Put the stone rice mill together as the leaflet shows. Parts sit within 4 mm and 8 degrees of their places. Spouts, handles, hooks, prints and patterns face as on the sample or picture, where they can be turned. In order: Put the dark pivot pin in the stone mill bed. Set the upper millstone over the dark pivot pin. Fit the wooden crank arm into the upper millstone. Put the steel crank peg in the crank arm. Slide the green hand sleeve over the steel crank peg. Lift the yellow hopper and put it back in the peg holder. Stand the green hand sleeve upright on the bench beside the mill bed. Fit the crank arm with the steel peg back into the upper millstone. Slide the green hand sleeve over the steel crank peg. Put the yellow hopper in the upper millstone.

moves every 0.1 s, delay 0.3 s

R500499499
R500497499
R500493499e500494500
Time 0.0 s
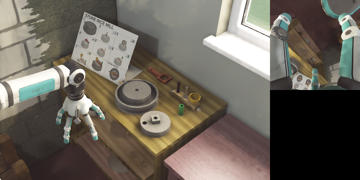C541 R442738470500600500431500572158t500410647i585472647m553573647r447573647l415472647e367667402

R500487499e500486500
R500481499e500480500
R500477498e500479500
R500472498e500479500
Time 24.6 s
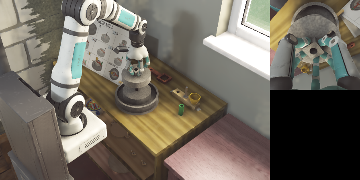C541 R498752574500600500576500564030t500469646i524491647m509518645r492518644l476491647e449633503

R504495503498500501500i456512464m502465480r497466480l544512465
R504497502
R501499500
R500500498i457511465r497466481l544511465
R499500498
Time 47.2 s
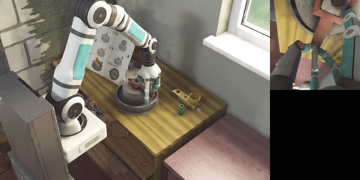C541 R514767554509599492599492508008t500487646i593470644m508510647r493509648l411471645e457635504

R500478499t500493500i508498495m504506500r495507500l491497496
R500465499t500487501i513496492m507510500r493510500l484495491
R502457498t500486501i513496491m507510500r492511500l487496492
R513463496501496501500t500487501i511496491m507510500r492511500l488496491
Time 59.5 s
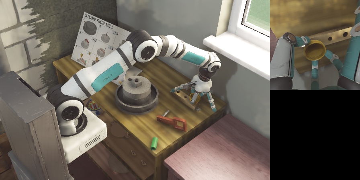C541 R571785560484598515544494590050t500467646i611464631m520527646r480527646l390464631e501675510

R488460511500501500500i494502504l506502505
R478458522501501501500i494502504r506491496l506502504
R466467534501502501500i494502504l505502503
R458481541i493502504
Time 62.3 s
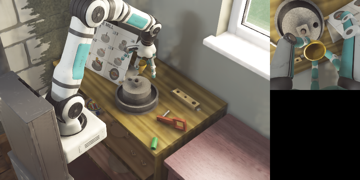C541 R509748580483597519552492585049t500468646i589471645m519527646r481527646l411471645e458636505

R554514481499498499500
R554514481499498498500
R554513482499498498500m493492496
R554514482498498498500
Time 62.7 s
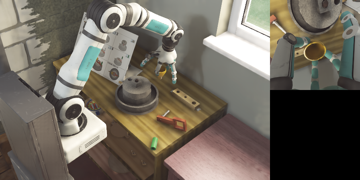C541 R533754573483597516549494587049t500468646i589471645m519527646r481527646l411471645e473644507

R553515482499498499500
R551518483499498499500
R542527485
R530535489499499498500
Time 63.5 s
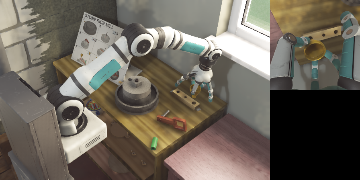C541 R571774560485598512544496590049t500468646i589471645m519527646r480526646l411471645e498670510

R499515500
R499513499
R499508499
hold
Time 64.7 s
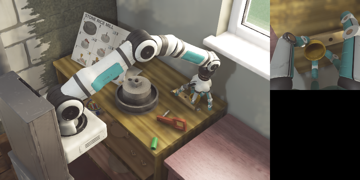C541 R571785560485598512542495591052t500466646i589471645m520528646r480527646l411471645e500675511

R499485499500503500500t500492500i512496494m505507500r495507500l489496494
R499482499t500489500i516495491m507509500r494509500l484495491
R499484499t500488500i515495490m508510500r493510500
R500490500t500490500i511496492m507508500r494509500l488496491
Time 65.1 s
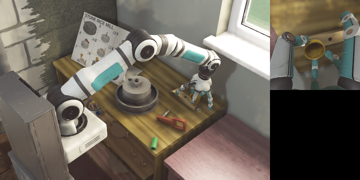C541 R571782560485598512543496590061t500461646i592470644m522531646r477531646l408470644e500674511

Ri509497492l491497492
R499500499t500497500m502503500l493497494
Ri503499497
Rt500499500i504499496r499501500
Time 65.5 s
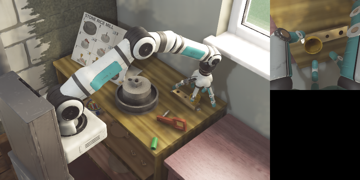C541 R571778560485598512544496590086t500448646i610464632m530541646r470541647l392465633e499672510

Rt500494502i501500499m504505502r496505502l503501503
Rt500482503i492503506m511515503r489514503l512504509
Rt500471501i482506511m517524501r483524501l521507514
Rt500472499i480506511m518524498r482525498l523508513
Ri485505507m512517497
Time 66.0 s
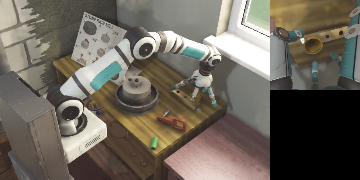C541 R571778560485598512544496590096t500444648i608465634m533545648r467545648l389464631e499672510

Rt500489498l508503504
hold
Rt500498499
Rt500503500i498501500m499499500r501499500l503501501
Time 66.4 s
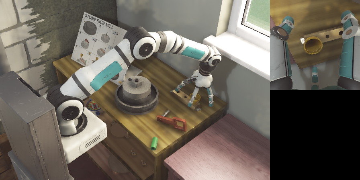C541 R571778560485598512544496590158t500413648i587472646m552571647r448571647l413472645e499672510

R499495499501499499500t500507500i495502500m497496500r503496500l506502500
R498490499501498498500t500510500i492502500m495493500r505493500l509503500
R493487497501496497500t500511500i491503500m494492500r506492500l510503500
R487488496501494496500t500509500i490503500m494491500r506492500l510503500
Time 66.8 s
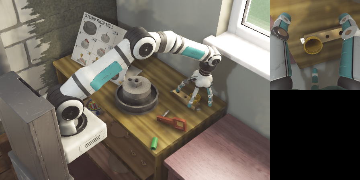C541 R571778560485598512543495590158t500411647i584473647m552572647r448572647l415473647e498671510

R481494494500492495500t500507500i490503500m494491500r506492500l510503500
R475501493500491494500t500505500i490503500m494491500r506491500l510503500
R472505492501490494500t500505500i490503500m494491500r506491500l511504500
R471506490501489494500t500506500i490504500m494491500r506491500l511504500
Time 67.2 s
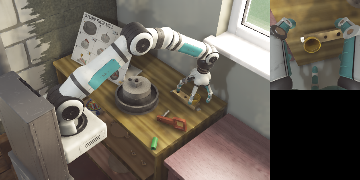C541 R568774559488598513538492592138t500423647i574476647m545563647r454563647l426476647e495665509

R471506490500489494500t500507500i490504500m493491500r506491500l511504500
R471507491500490494500t500508500i489504500m493491500r507491500l511503500
R471508491500490494500t500508500i489503500m493491500r507491500l511503500
R472508491499490494500t500508500i489503500m493491500r507491500l511504500
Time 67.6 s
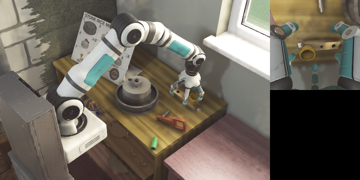C541 R555776555497599512520488597114t500431647i561480647m537551647r462551647l441481647e485653506

R475511492499491494500t500509500i489503500m493491500r507491500l511504500
R480516493499492495500t500509500i489504500m493490500r507491500l511504500
R487518495500494497500t500509500i489504500m493490500r507490500l511504500
R493517497500497499500t500510500i488504500m493491500r507490500l510503500
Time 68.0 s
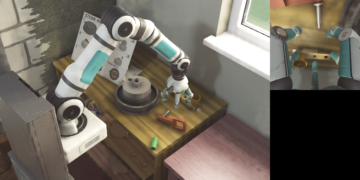C541 R543780552505599512504488599089t500441647i548484647m529540647r470541647l454485647e478647505

R497513498t500511500i494502500m497495500r504495500l505502500
R498509499t500511499i495502499m497496499r503496499l504501499
R499504499t500511500l502500500
Rt500506500
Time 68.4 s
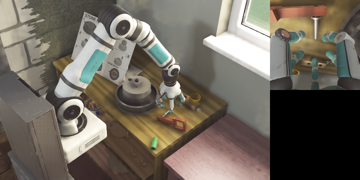C541 R539788550507599512496489599063t500453647i535489647m521529647r479530647l466489647e479648507

Rt500505500i499500500l501500500
R500499499t500504498i493502498m496495498r504494498l507502498
Rt500502499i499500500m500500501r500499500l500500499
Rl499500500
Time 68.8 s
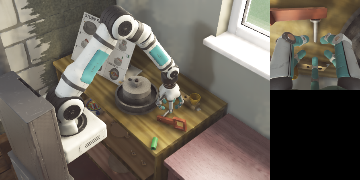C541 R538790550507599511497489599052t500465647i532490646m519527646r480527646l468489647e480649507

Rt500499501i503499501m502502501
R500499500m501501500
hold
hold
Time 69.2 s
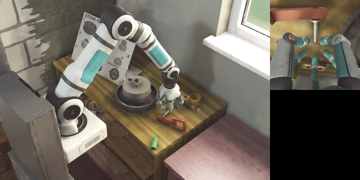C541 R538790550507599511497489599048t500467646i530490646m519526647r481525646l469490646e480649507

hold
R498504499t500503500i497501500m498497500r502498500l503501500
R498509499500499499500t500504499i496501499m497496499r503497499l504501499
R498513499t500513495i482506493m489485492r511485493l517506493
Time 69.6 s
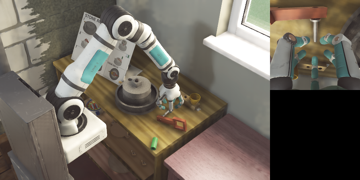C541 R538790551507599511497489599049t500467647i531490646m519526647r481526646l469490646e480649508

R499514499t500502500i499500500m499499500r501499500l501500500
R500511499t500504499i494502498m496495498r503495498l506502498
R500507499t500495503i507498504m504506504r496506504l494498504
R500503499
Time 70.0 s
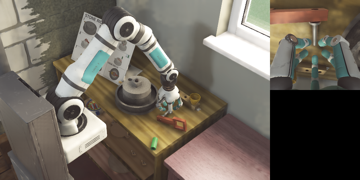C541 R538795551508599511496489599029t500476644i521493643m513517643r487517643l479493643e482652509

Ri505498502
Rm502502501
Rm501501500
Rt500501501i499500501m499498500r501498500l502501500
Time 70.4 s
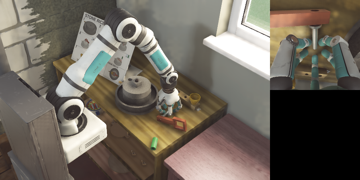C541 R538797551508599511496489599039t500472646i526492646m516523647r484523647l473491647e483653510

R499500499t500504501i496501501m497496500r503495500l505502500
Rt500504500i496501500
Rt500506500i495502500m497496500r503495500l506502500
Rt500501499i498501499m499499499r501499499l502500499
R500500499t500504499i495502498m497496498r503496498l505502498
Ri495502498m497496498r503496498l505502498
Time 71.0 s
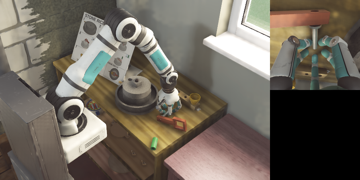C541 R538797550508599511496489599032t500476647i524492647m514520647r486519647l477493647e483653510

hold
Rt500502499i497500499r502498499
Rt500502499
Rm499499500
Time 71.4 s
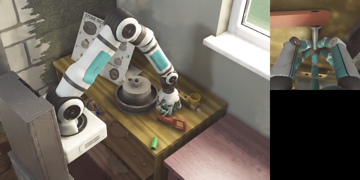C541 R538797550508599511496489599024t500479646i520494646m512516645r488516646l482494646e483653510

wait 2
R499496498i497498500
R498493497501500500500
R497489495i497500499r501499500
R496487493501500499500t500501500l501500500
R495485492502500499500t500501500
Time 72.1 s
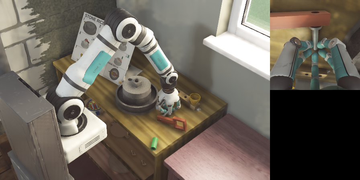C541 R538797550508599511496489599020t500480646i519495645m510514645r490514645l484495645e483652510

R494485491502500499500
R494485491502500499500t500498502i502499502m502502502r498503502l496499502
R494487490502500499500
R494490491t500498501
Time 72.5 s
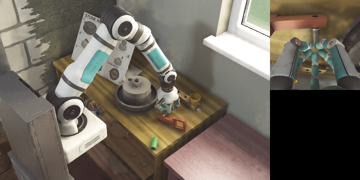C541 R536791548509599514496486599018t500482645i517495645m510514645r491513645l485495645e478647505

R496492493501500499500
R498496496
hold
R499500499
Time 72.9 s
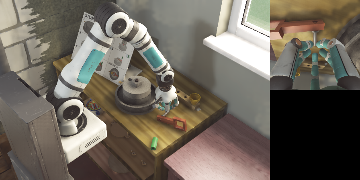C541 R533786544511598516495484599023t500480647i519494647m512516647r489516646l481494647e474643502

R499499499
R500499499i501500500m500501500r499501500
R503501503t500496500i504499500m502504500r497504500l496498500
R506505510499500501500t500493500i507498500m504506500r495506500l493497500
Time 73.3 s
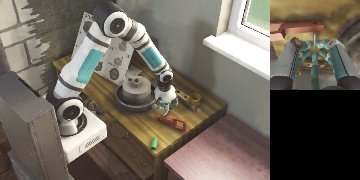C541 R533786544511598516495484599023t500480647i519494647m512516647r489516647l481494647e474642501

R508511515498500501500t500493500i507498500m504506500r496506500l493497500
R510517517498500501500m503504500r497504500
R508518512498500502500
R503516505l499500500
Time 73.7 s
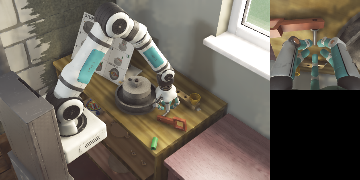C541 R536788548510598515495486599035t500474647i524492646m515521647r485521646l476492647e477646505

R500513500499500500500
R500511499499500500500
R500507499
hold
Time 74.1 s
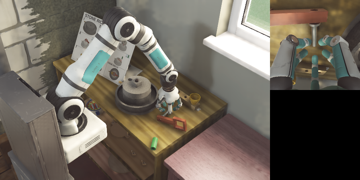C541 R538796551508599512496488599039t500472647i526491647m516523647r484523646l473491647e482652509

hold
Rt500501500i498500500m499498500r501498500l503501500
Rt500505500i495501500m497496500r503495500l505502500
R499502499t500508500i492502500r505493500
R499501499t500503501i496501501m497496500r503496500l505502500
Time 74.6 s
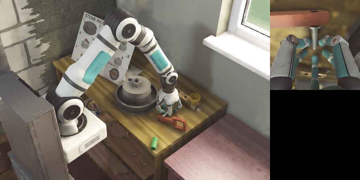C541 R538797551508599511496489599038t500473646i526492646m516522647r484522646l474491647e483653510

Rt500503501i496501501m497496500r503496500l505502500
R500501499t500498500i501499500m497496500l505501500
Rt500503499i496501498m498497498r503496498l504501498
Rt500506497i491502495m496494495r505494495l507502495
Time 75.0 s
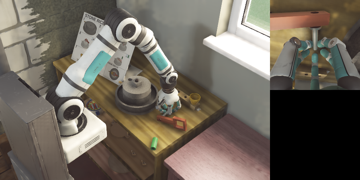C541 R538797551508599511496489599026t500479646i521494647m513518647r488517647l480494647e483653510

Rt500508496i488503494m495492494r506492494l509503494
Rt500506497m496494496
Rt500505498i490499496r503496498
Ri491499496
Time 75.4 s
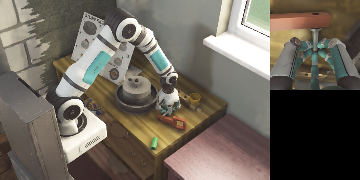C541 R538798551508599511496489599014t500482645i518497645m508511643r492511643l487496643e483653510

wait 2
R499498498
R498496498
R498493497501500500500
R497490495t500505498i491499497m498498499r502497499l502502499
R497488494501500499500
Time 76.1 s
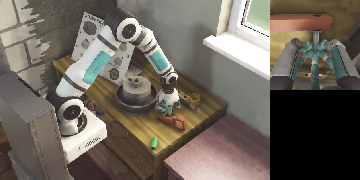C541 R537798550508599512496489599010t500483645i517499644m507509642r494509642l490496642e483653510

R496487494502500499500t500503499i494499498m499499500r501499499l501501500
R495486493502500499500r501498499
R495486492t500504498i493499497m498498499r502497498l502502499
R495488491501500499500t500504498i494501497m498497498r503496498l504502498
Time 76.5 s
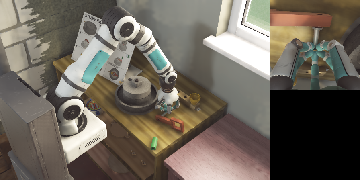C541 R536793549509599513495487599008t500485645i514499644m507509642r494508642l490496642e480649507

R495490491502500499500t500496503i506498504m504505504r496506504l493498504
R496492493t500495503
R497494494
R498497497
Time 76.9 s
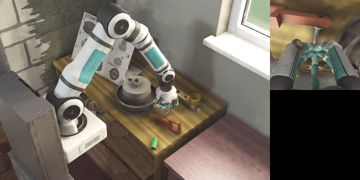C541 R534789546510598515495485599007t500487644i510496642m507509642r494508642l490496642e477645504

R499498498500500499500l499500501
R499499499
hold
hold
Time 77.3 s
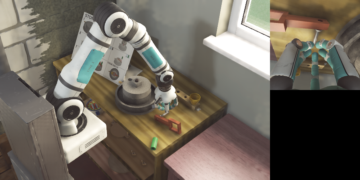C541 R533786544511598516495484599019t500482647i516494647m511514646r490514646l483494646e474643502

hold
R494492495501500500500t500497500i504499500m502503501r498503500l497499500
R488483489502502501500t500493500i507498500m504506501r495506500l493498500
R484478480507507501500t500490500i510497500m506508500r494508500l490497500
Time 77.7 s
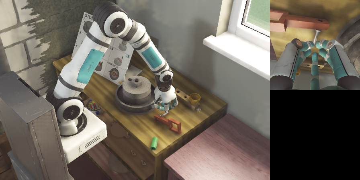C541 R533786544511598516495484599019t500482647i517494647m511514646r490514646l483494647e474643502

R482479472512511502500t500489500i511497500m507509500r493509500l489497500
R485486469513512502500t500489500i512496500m507510500r493510500l489497500
R490494470513512503500t500489500i512496500m507510500r493510500l489496500
R493498470513512504500t500490500i510497500m506509500r494509500l490497500
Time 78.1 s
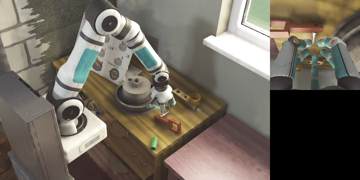C541 R526778536512596525505474597038t500472647i525492646m516521646r484522646l474492646e466636493

R493499465515513504500t500494500
R492500461517514505500l496499500
R492501459518514507500
R492501459518514508500
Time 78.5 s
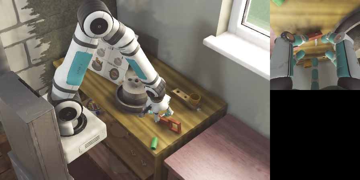C541 R522776523514590542524456586063t500460647i537488646m523532646r477532646l463488646e463633483

R492501460518514508500
R492502460518513509500
R492507461518512510500
R493513466518511510500
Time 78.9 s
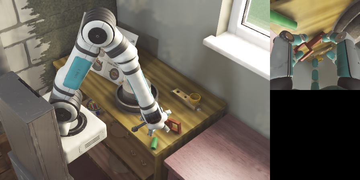C541 R519776508515579560544440567065t500459647i539488646m524533647r476533646l461488646e467634474

R495518478515508509500
R497519490510505507500
R499512497505503504500
hold
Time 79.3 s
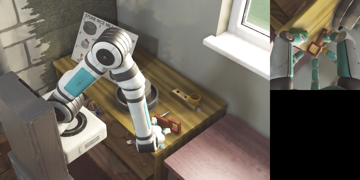C541 R516781492518560578564433537065t500459647i539488646m524533647r476533646l461488646e481645453

hold
hold
hold
hold
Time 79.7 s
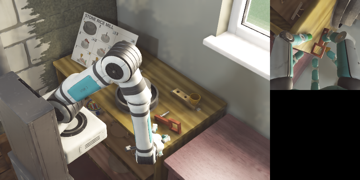C541 R516784492518557580567433533065t500459647i539488646m524533647r476533646l461487646e485649450

R499500501
hold
R500500501
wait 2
R499500500
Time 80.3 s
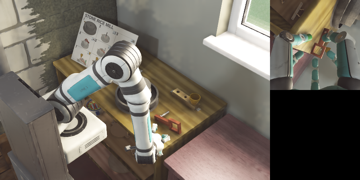C541 R516784492518557580567434533065t500459647i539488646m524533647r476533646l461487646e485649450

R499503503
R500508506500501500500
R501512507
R501513506
